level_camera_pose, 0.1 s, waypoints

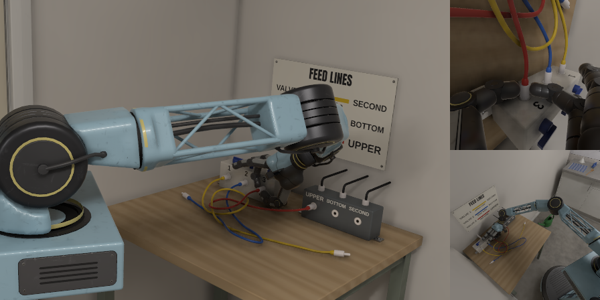R 139 587 1669, -53 69 49, -50 -72 48, 13, tips 0 -19 156, 30 95 176, 0 17 160, -30 95 176. Base. Camera 629, 2 27 96, 100 -6 0
R535647667447569549450428548013t500500500i500500500m500500500r500500500 B500500500

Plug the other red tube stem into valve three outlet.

R535647667447569549450428548017t500497500m500502499
